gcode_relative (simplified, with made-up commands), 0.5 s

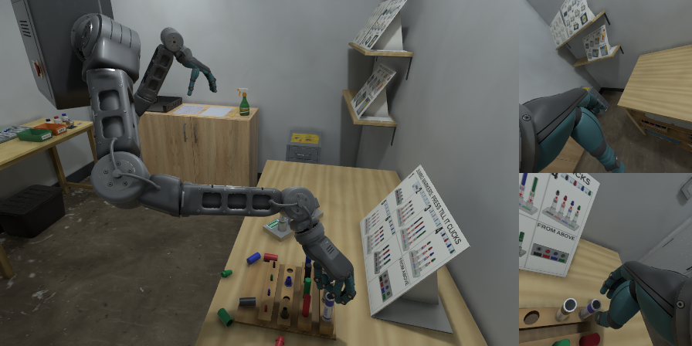R 261 -768 132, -1 0 -100, 15 -99 0, 33, tips 15 23 124, 24 71 126, 6 71 125, -10 40 66. L 454 70 421, 0 0 -100, -100 0 0, 96, tips 15 12 123, 21 -106 124, 4 -106 125, -13 -107 122. Camera -189 -1026 669, 59 67 -44, 76 -65 2

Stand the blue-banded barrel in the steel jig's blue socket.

T1 G91 G1 X4.9 Y1.2 Z-15.4 A0.4 B-0.3 C0.0 S33.2
